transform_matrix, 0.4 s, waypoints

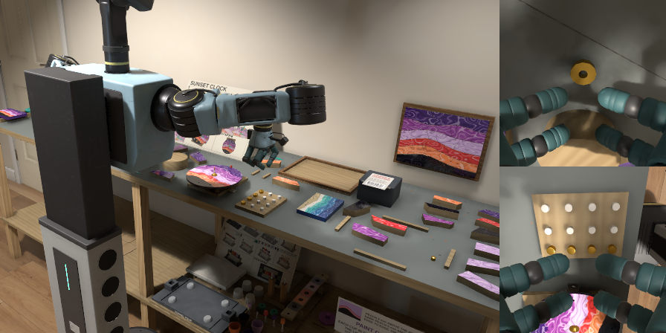R 395 -237 126, 0 0 -100, -100 0 0, 19, tips 19 -18 110, 19 17 109, -19 17 109, -19 -17 109. L 423 280 27, 8 -15 -98, 88 47 0, 22, tips 19 19 109, 19 -19 109, -19 -19 109, -19 19 109. Base. Camera -676 -919 649, 77 52 -38, 57 -82 4
right matrix: -0.003 -1.000 0.001 0.395 -1.000 0.003 0.003 -0.237 -0.003 -0.001 -1.000 0.126; gripper: 0.019; thumb: 0.019 -0.018 0.110; index: 0.019 0.017 0.109; middle: -0.019 0.017 0.109; ring: -0.019 -0.017 0.109
left matrix: -0.460 0.884 0.080 0.423 0.871 0.467 -0.154 0.280 -0.174 -0.001 -0.985 0.027; gripper: 0.022; thumb: 0.019 0.019 0.109; index: 0.019 -0.019 0.109; middle: -0.019 -0.019 0.109; ring: -0.019 0.019 0.109
base: 0.000 0.000 0.000

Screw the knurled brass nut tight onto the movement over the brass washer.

right matrix: -0.002 -1.000 0.001 0.395 -1.000 0.002 0.003 -0.237 -0.003 -0.001 -1.000 0.126; index: 0.019 0.018 0.109
left matrix: -0.263 0.964 0.043 0.419 0.949 0.266 -0.168 0.280 -0.173 -0.003 -0.985 0.016; thumb: 0.019 0.020 0.109
